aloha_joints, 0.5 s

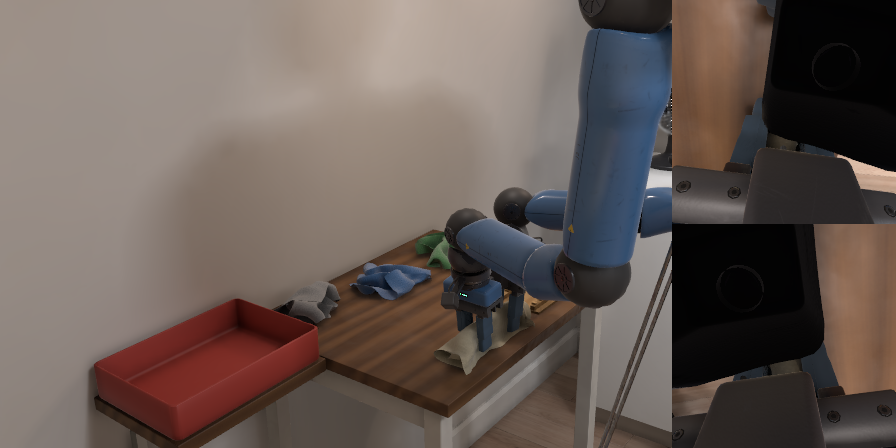R joints -24 0 90 6 -87 -66, 403 -44 19, 0 12 -99, 100 1 0, 29. L joints -23 0 90 6 -87 -67, 404 48 18, 0 -12 -99, -100 0 0, 29. Torso joints 738. Base. Camera -336 1121 702, 67 -66 -33, -71 -70 -5
[-0.409, -0.004, 1.569, 0.113, -1.516, -1.167, 0.31, -0.423, -0.001, 1.568, 0.106, -1.518, -1.158, 0.31, 0.738, 0.000, 0.000, 0.000]

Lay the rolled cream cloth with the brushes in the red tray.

[-0.407, -0.004, 1.580, 0.114, -1.528, -1.166, 0.27, -0.418, 0.001, 1.575, 0.115, -1.530, -1.160, 0.28, 0.738, 0.000, 0.000, 0.000]
